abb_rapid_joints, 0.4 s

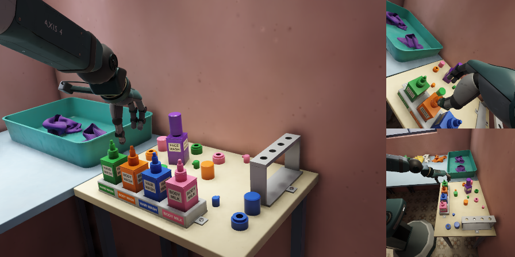R joints -25 1 116 19 9, 518 238 972, 8 14 -99, 94 31 12, 54, tips 15 12 124, 23 81 125, 6 82 125. Torso joints 469. Base. Camera 7 -395 1269, 71 61 -35, 63 -78 -7
MoveAbsJ [-25.3,1.1,116.1,18.8,8.7], vmax, fine, tool0;
g_MoveTo 54.3;
Set_thumb [15.3,12.1,124.2];
Set_index [23.3,81.3,125.2];
Set_middle [6.1,81.5,124.9];
Set_torso [469.3];
Set_base [0.0,0.0,0.0];

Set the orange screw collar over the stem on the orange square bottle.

MoveAbsJ [-27.3,14.2,101.0,22.5,-2.3], vmax, fine, tool0;
g_MoveTo 54.2;
Set_thumb [15.4,11.2,124.7];
Set_index [23.6,81.9,125.2];
Set_middle [6.1,82.0,125.0];
Set_base [0.1,0.0,0.0];
